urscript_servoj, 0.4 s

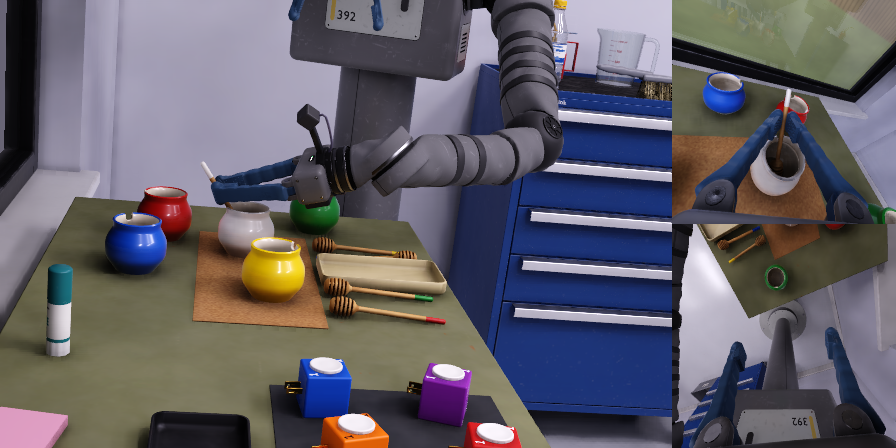R joints 102 19 -71 123 -112 127 -125, 306 -16 333, -1 0 -100, 16 -99 0, 124. L joints 46 18 -48 68 -90 67 -78, 610 -73 96, 5 -95 -31, -97 -12 22, 5. Camera 1899 410 452, -93 -23 -27, -26 96 11
servoj([1.7872, 0.3269, -1.2423, 2.1544, -1.9562, 2.2191, -2.1851]) # right
rq_move(0) # right
servoj([0.7948, 0.3062, -0.8429, 1.1953, -1.5693, 1.1648, -1.3700]) # left
rq_move(245) # left

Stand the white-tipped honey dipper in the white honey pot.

servoj([0.7952, 0.3067, -0.8432, 1.1961, -1.5700, 1.1647, -1.3684]) # left
rq_move(206) # left
